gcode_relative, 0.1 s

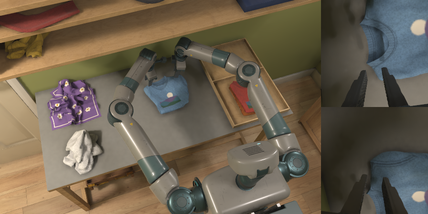R 794 -2 869, 13 7 -99, -96 25 -11, 32. L 787 167 868, 14 0 -99, -98 -14 -14, 32. Base. Camera -106 368 2191, 47 -14 -87, -30 -95 -1

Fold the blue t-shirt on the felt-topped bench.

G4 P0
